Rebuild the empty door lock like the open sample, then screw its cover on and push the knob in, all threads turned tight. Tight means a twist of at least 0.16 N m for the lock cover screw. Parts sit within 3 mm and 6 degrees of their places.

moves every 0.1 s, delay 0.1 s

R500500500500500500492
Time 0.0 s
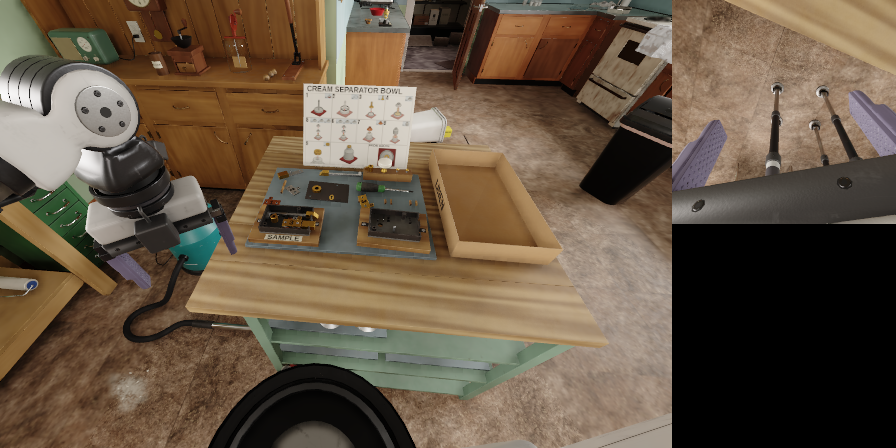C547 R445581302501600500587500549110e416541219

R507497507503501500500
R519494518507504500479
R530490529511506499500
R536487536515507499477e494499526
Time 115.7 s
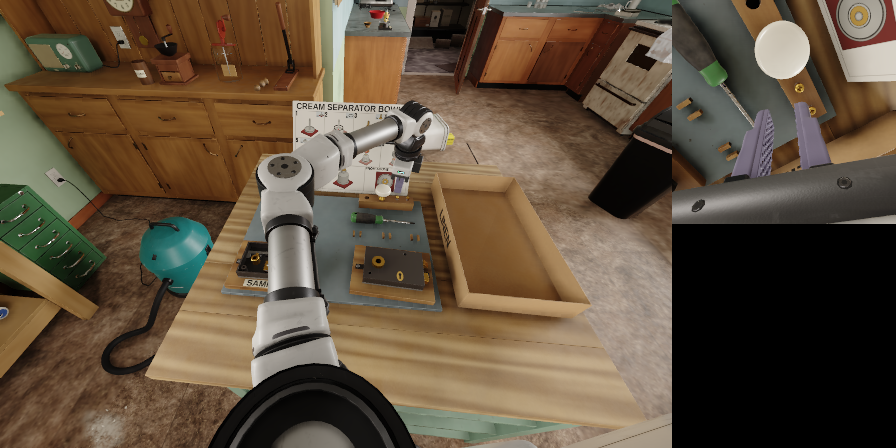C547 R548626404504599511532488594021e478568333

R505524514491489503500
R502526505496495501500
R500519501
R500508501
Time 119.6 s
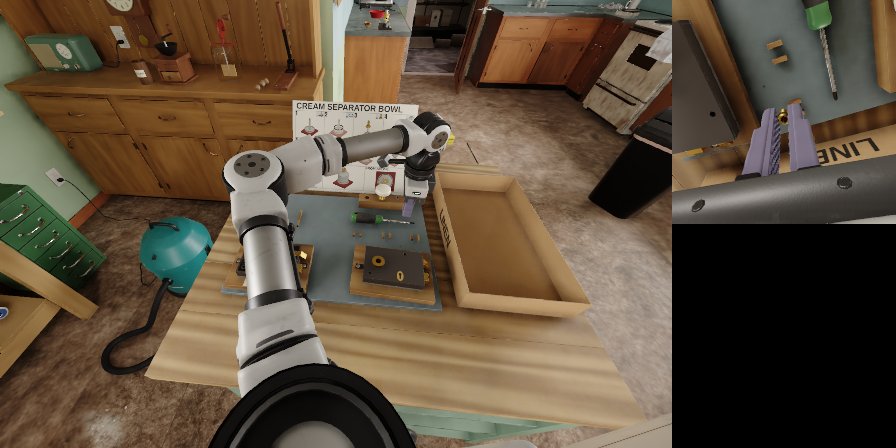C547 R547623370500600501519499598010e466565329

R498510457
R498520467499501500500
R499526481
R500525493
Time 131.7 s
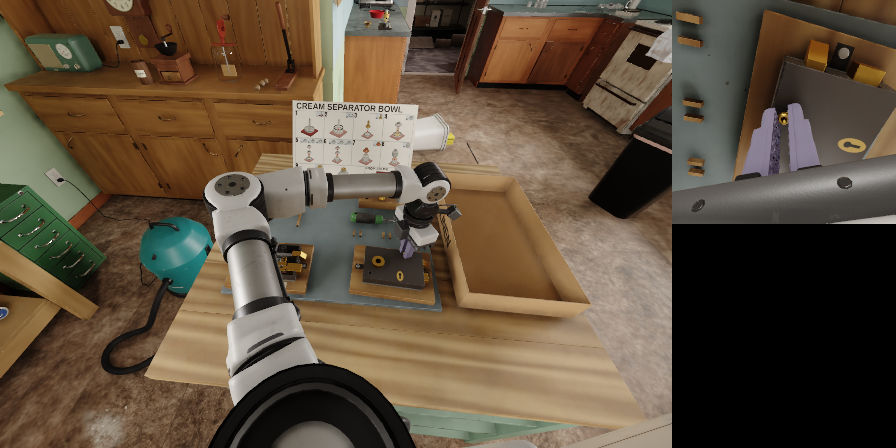C547 R545638349500600500523500403010e458573327

R499500500500552501500
R499500500500552501500
R499500500499553501500
R499500500500553501500e499505500
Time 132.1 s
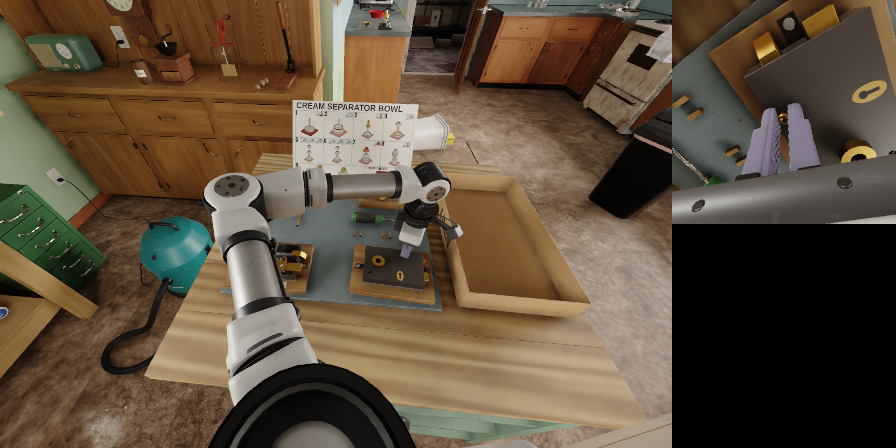C547 R545638349500600500449500414010e458573327

R499500500500552501500
R499500500500552501500
R499500500500552501500
R499500500500552501500
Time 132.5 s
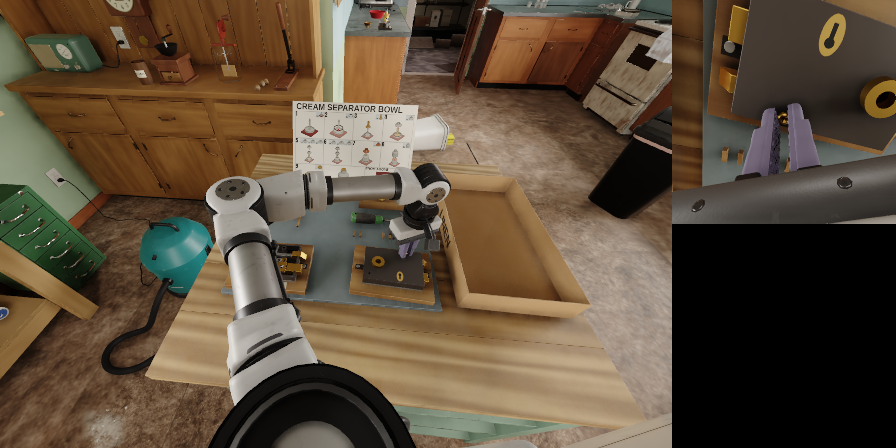C547 R545639349500600500403500475010e457575327

R500500500499553501500
R500500500499553501500
R500500500500552501500
R500500500500552500500e500505500
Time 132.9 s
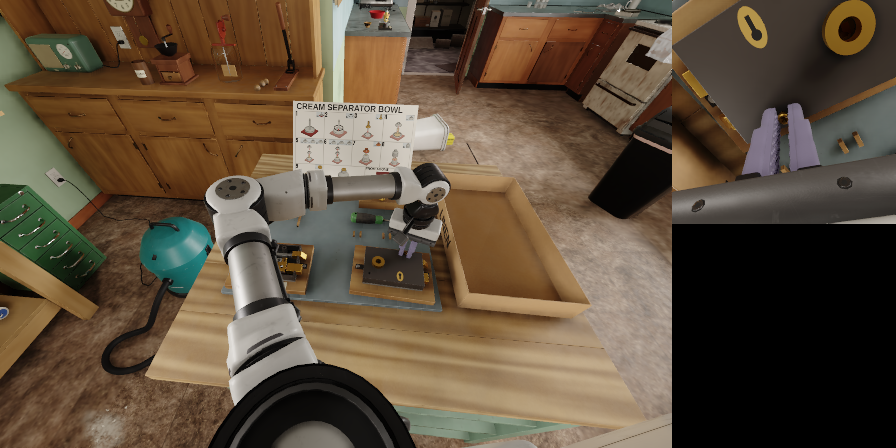C547 R545639349499600500414500550010e458575327

R500500500500549500500
R500500500500531500500
R500500500500512500500
hold
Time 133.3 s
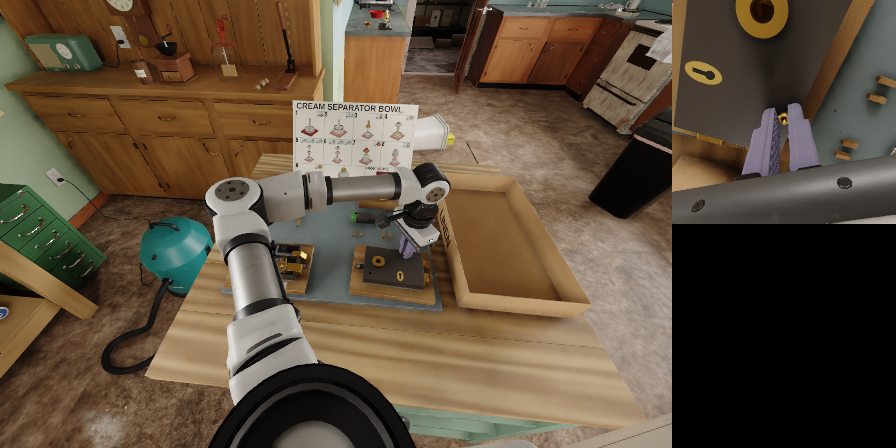C547 R545639349500600500461500592010e457576327

hold
R500500500500500500510
R500500500500500500504
R500500500500496500500
R500500500500478500500
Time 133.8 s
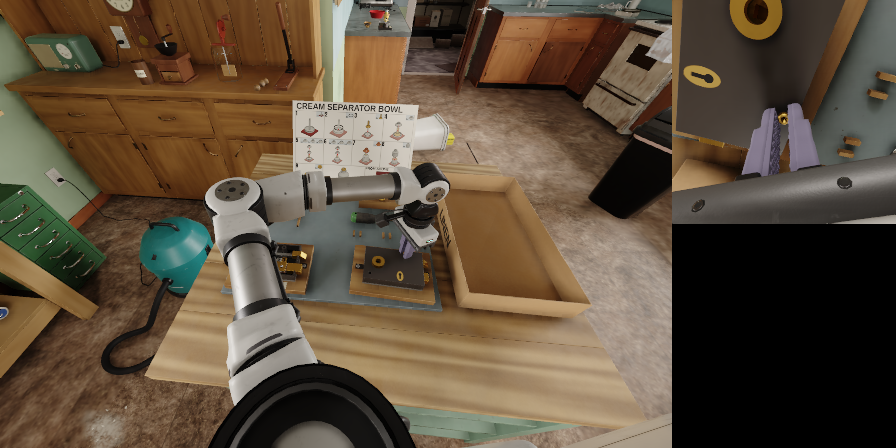C547 R545639349500600500462500593011e457576327

R500500500500459500500
R500500500500450500500
R500500500500448499500
R500500500500447499500
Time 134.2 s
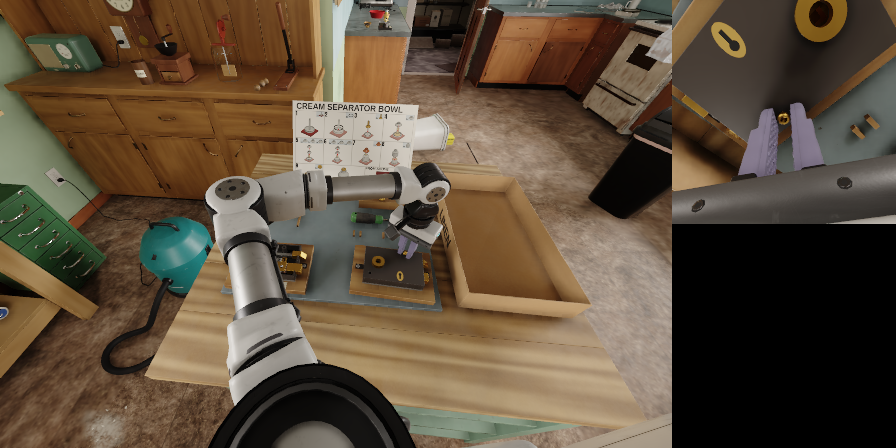C547 R545639349499600500417500556014e458575327

R500500500500447500500
R500500500500448500500
R500500500500448499500e501501500
R500500500500448499500
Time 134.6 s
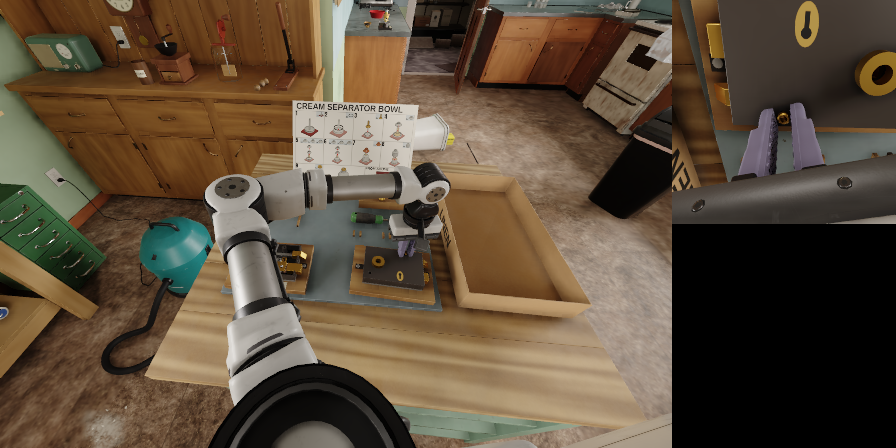C547 R545639349500600500402500481014e458574327

R500500500500448500500
R500499500500448500500
R500500500500447500500e499503500
R500500500500447499500
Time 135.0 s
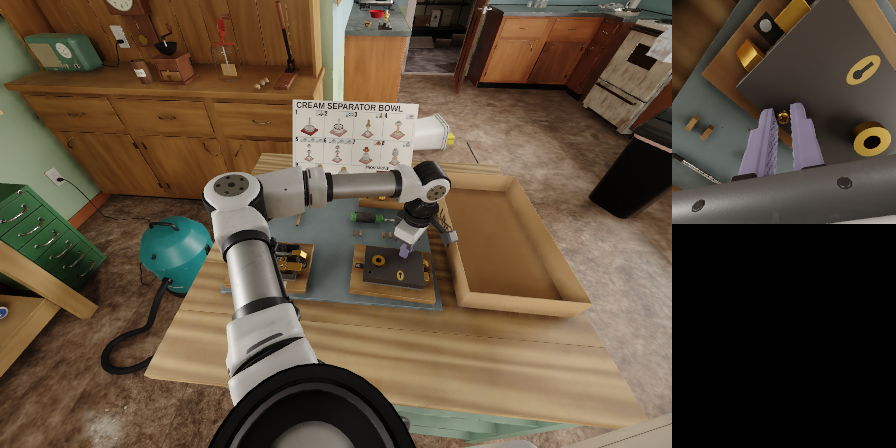C547 R545638349500600500443500418014e457573327

R500500500501448499500
R500500500500448500500
R500500500500448500500
R500500500500448500500
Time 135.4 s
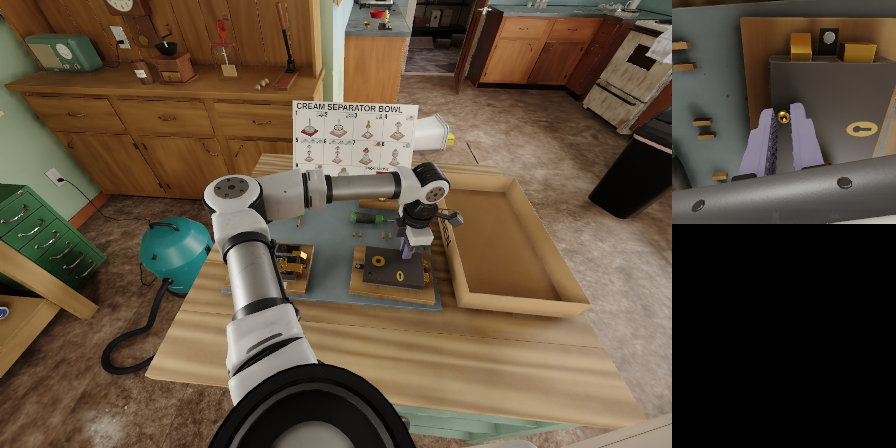C547 R545638349500600500517500401014e457574327

R500500500500447499500
R500500500500447499500
R500500500500448500500
R500499500500448500500e500499500
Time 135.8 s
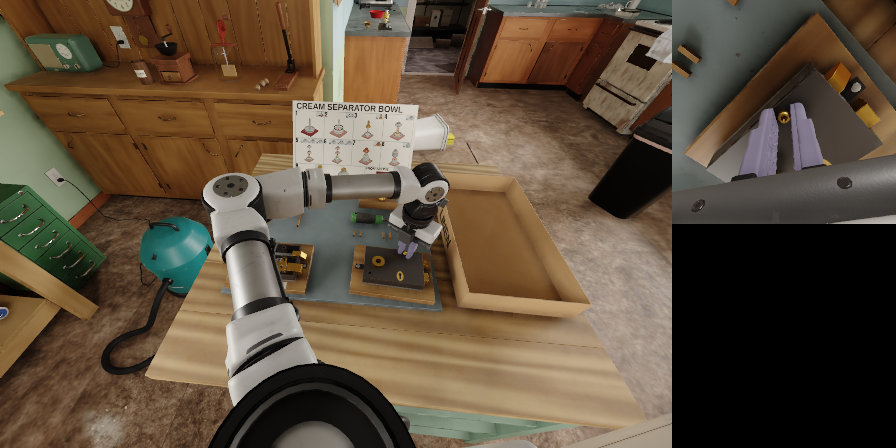C547 R545639349500600500581500442014e457573327

R500500500501448500500
R500500500501447500500
R501500500500447499500
R500500500500448499500e500501500
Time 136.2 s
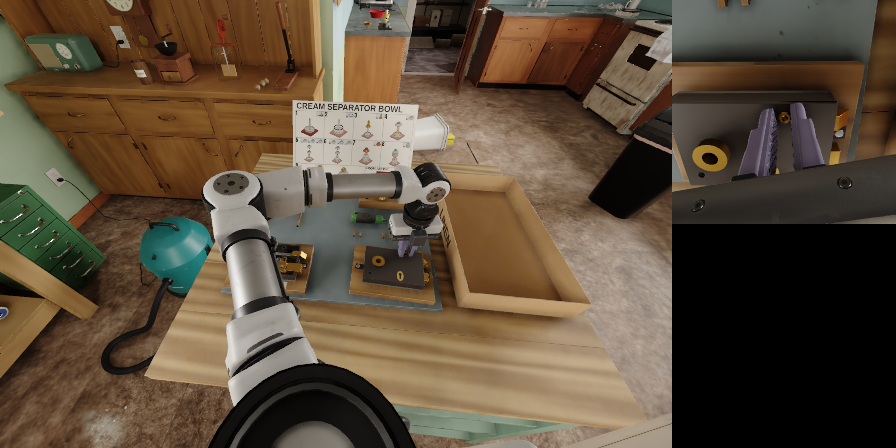C547 R545638349500600501599500516014e458572327

R500500500500448500500
R500500500500448500500
R500500500500448499500
R500499500500447499500
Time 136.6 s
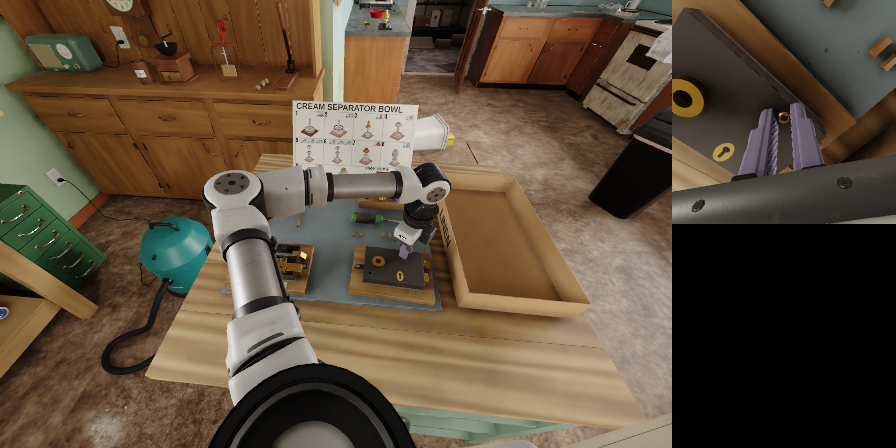C547 R545639349500600500560500580014e458572327

R500499500500451500500
R500500500500469500500
hold
hold
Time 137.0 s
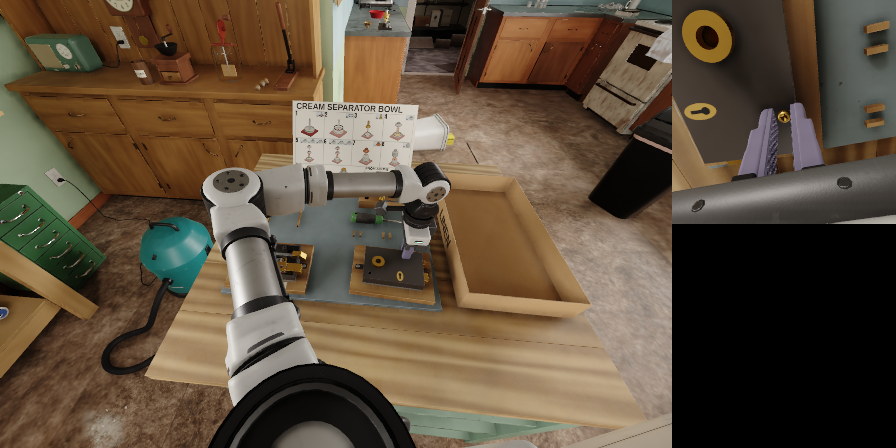C547 R545638349500600500507500600014e458571327

R500500500500500500486
hold
hold
hold
hold
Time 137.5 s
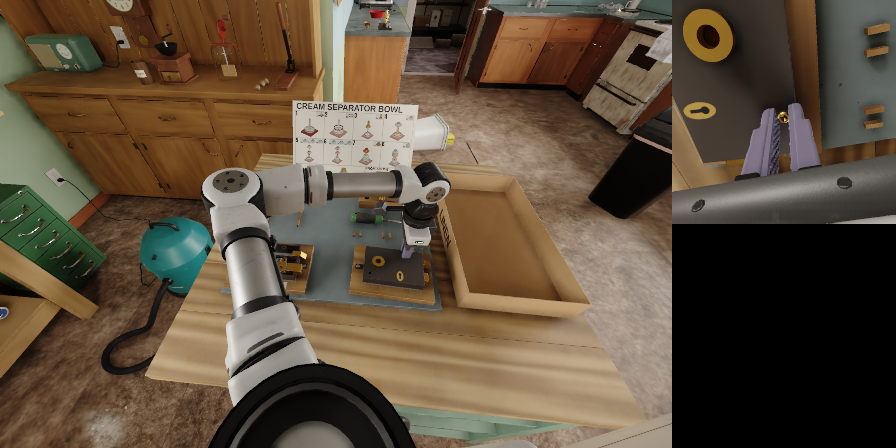C547 R545638349500600500507500600010e458571327

hold
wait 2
R500500500500522501500
R500500500500543501500e499504500
R500500500500552501500
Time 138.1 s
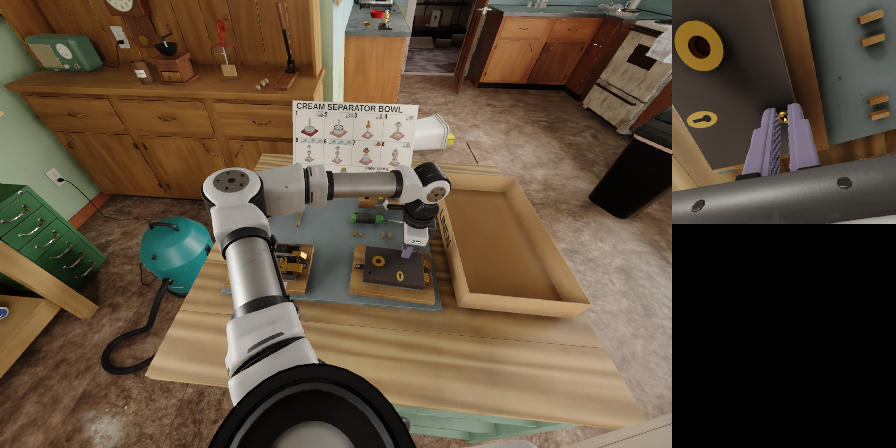C547 R545638349499600500528500596010e458571327

R500500500500552500500
R500500500500553501500
R500500500500553501500
R500500500500552501500
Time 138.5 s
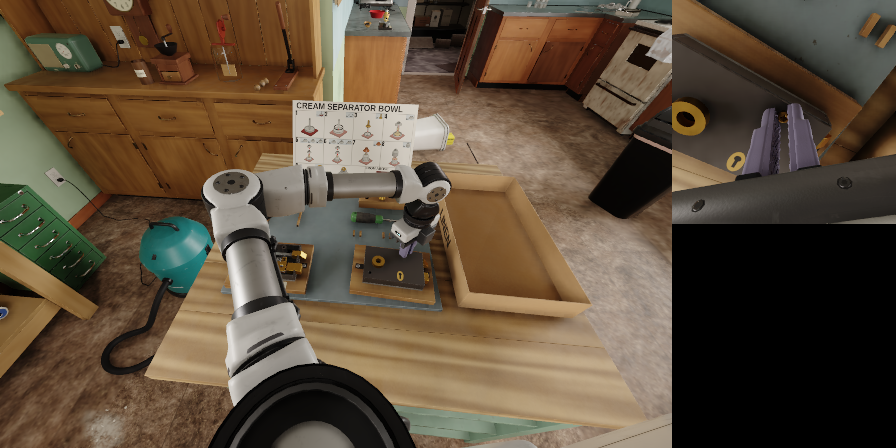C547 R545638349499600501587500549010e458572327

R500500500499552501500e499504500
R500500500499553501500
R500500500500553501500
R500500500500552500500
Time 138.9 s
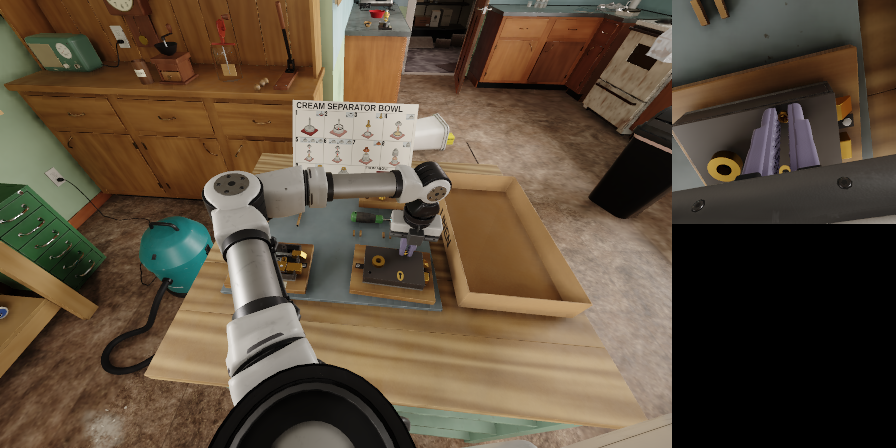C547 R545638349499600500596501474010e458572327

R500500500500552500500
R500500500500553501500
R500500500500553501500
R500500500500553501500
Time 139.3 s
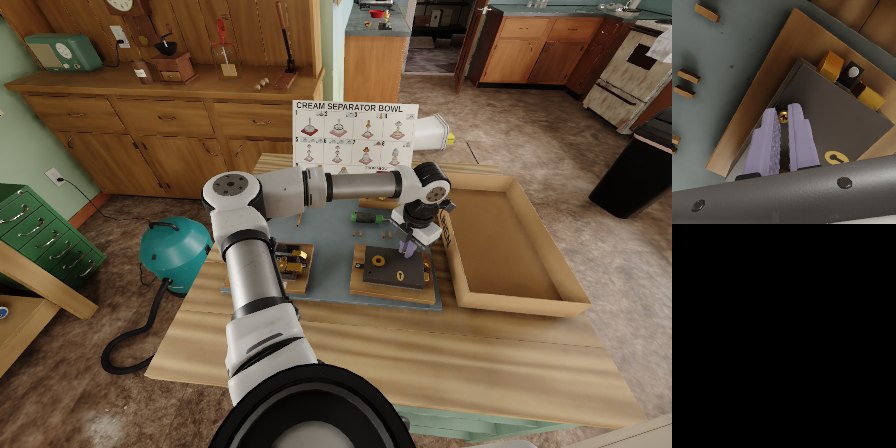C547 R545638349500600501550501413010e457573327

R500501500500552501500
R500501500500552501500e499504500
R500501500500553501500
R500501500500553501500
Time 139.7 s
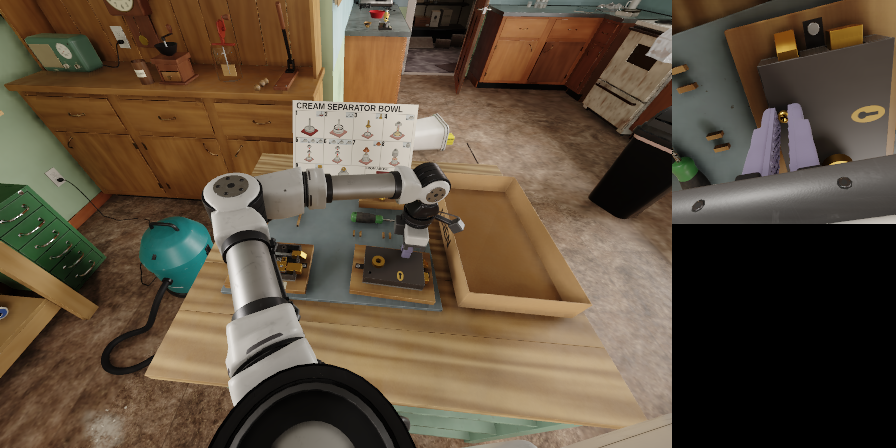C547 R545638349500600501475501403010e457573327

R500501500499552501500
R500501500499552501500
R500501500500553501500
R500501500500553501500e499505500
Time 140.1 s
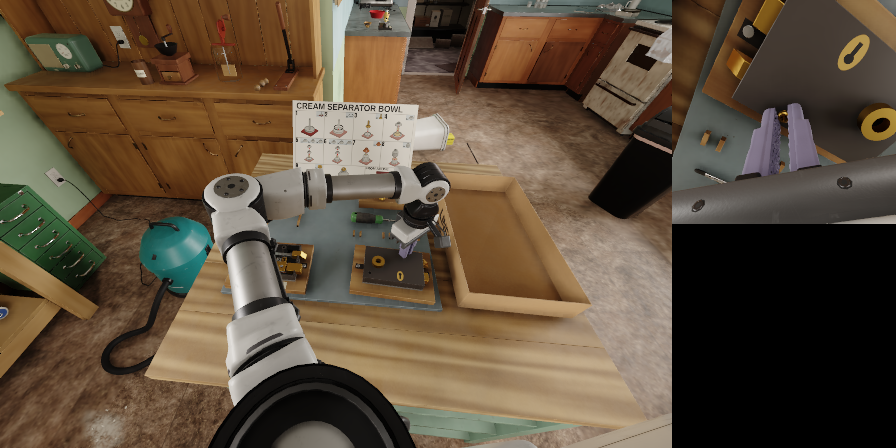C547 R545638349500600500414500448010e457574327

R500501500500553501500
R500501500499552501500
R500501500500552501500
R500501500500553501500
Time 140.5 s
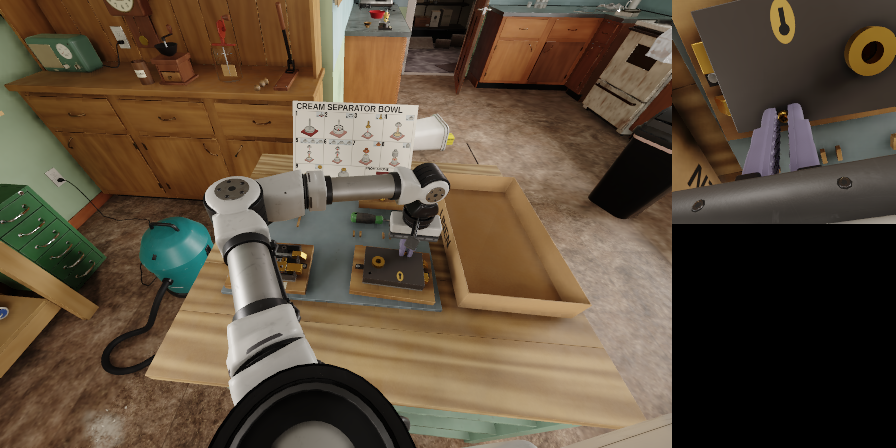C547 R545639349500600500403500523010e457575327

R500501500500553501500
R500501500500552501500
R500501500500549501500
R500501500500531501500
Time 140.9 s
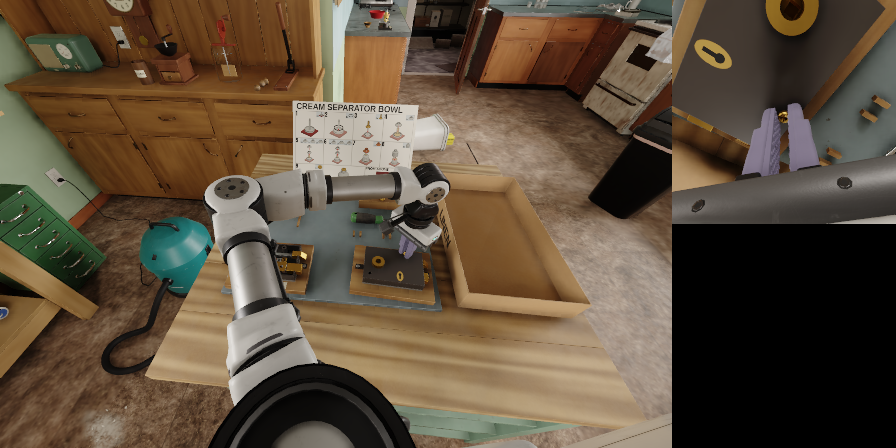C547 R545639349500600500447500585010e457575327

R500501500500512500500
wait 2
R500501500500499500510
R500501500500499500504
R500500500
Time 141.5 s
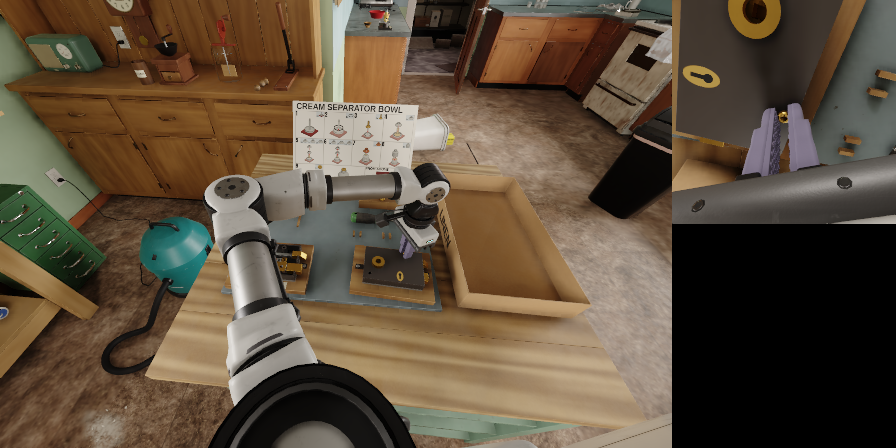C547 R545639349500600500464500593010e457574327

R500497500
R500492500e500501500
R500486500e501496500
R500483501500498500500e499491499
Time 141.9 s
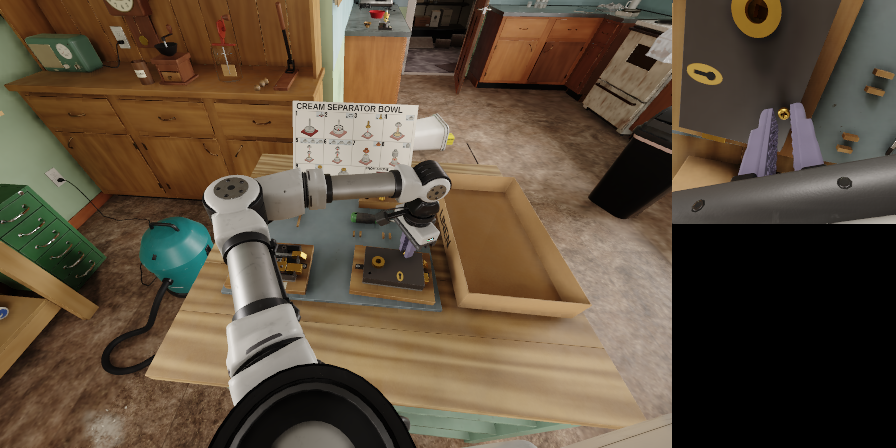C547 R545636349500600500463500593014e457574327

R502487509504489498500e499492499
R505494519509479494500e496498498
R507497527513470490500e494500497
R508497532515465487504e494503497
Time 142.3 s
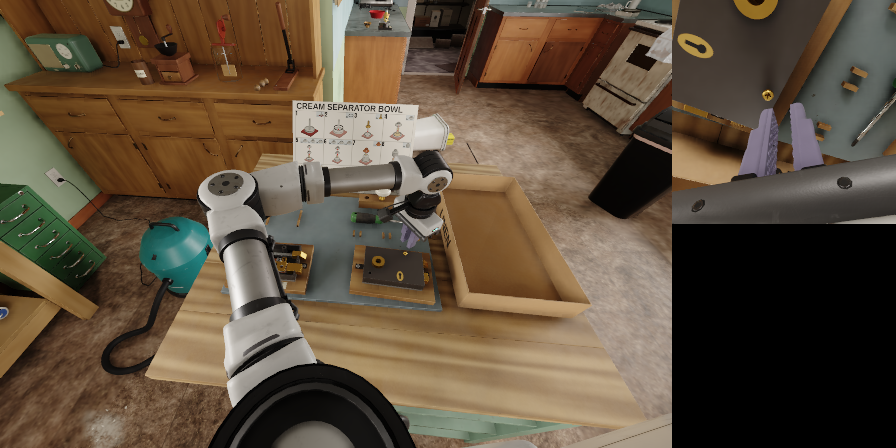C547 R546632355504599510444495583014e457572326

R509496534515463485500e495508498
R509496534513463482506e494514498
R508496534511463480500
R508497534508463479500
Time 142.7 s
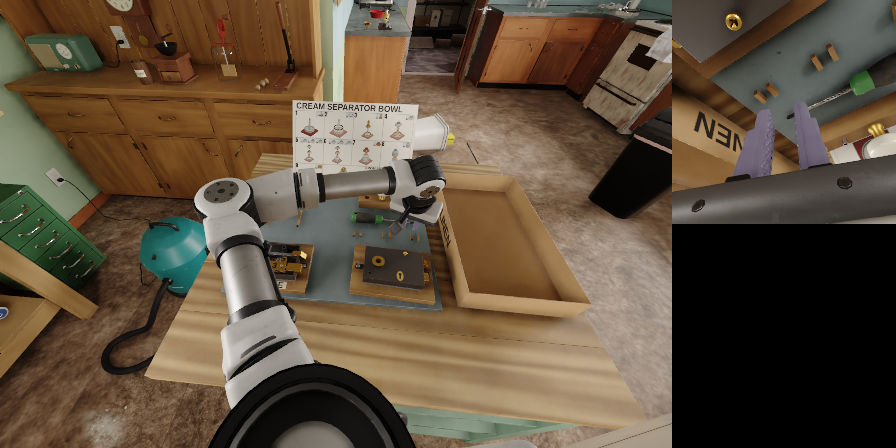C547 R550631369515593535408500540020e454575325

R509499533503463478500
R509500533497463479500
R507502532491462481500e518521507
R506503531487462484500e525519509
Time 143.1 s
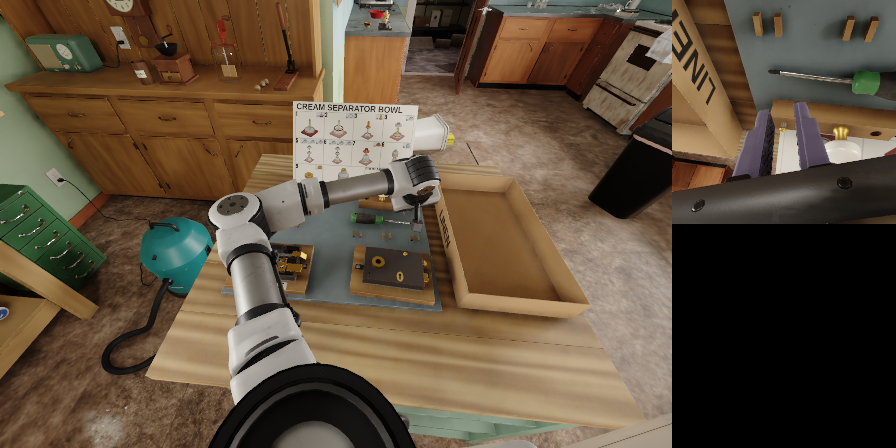C547 R554630384519587545405528486020e457583326

R506505529483463488500
R506505526480464491500
R505506524479463495500
R505506524479463498500
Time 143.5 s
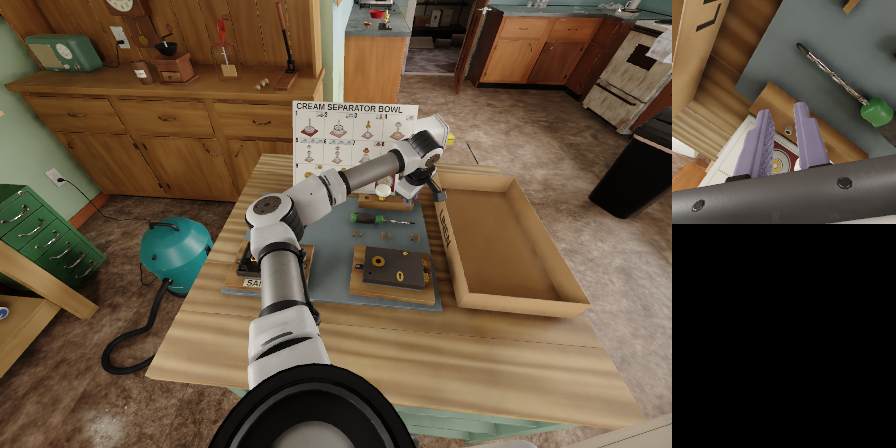C547 R556632396512595529434530431020e470588331

R505505523482466500500
R504504521484468501500
R503507517487474502500
R502513511491482503500
